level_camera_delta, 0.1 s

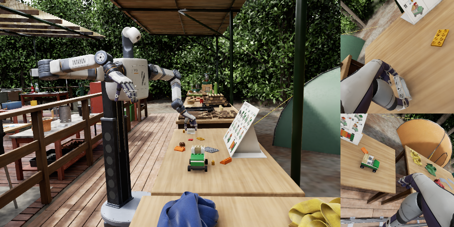R -217 112 1237, 0 100 0, 88 0 -47, 96, tips 15 -12 123, 21 106 124, 4 106 125, -13 107 122, -28 104 102. L 146 430 1983, 0 100 0, -99 0 14, 40, tips 15 -8 126, 15 -84 127, 6 -43 73, -10 -40 65, -22 -39 58. Base. Camera 468, -1 15 99, 100 4 0

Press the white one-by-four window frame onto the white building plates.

R500500500 L499503500500500500513t500509498i500489498m500500501r500500501l500500501 B500500500
